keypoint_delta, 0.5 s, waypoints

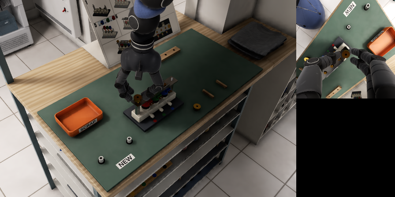R -7 648 642, -4 100 1, -99 -4 13, 28, tips 0 -26 176, 15 25 178, -15 25 178. Base. Camera 785, 3 72 69, 100 -4 0

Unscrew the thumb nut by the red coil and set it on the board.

R500509499484499498519500506t500506500i500491500m500491500 B500500500
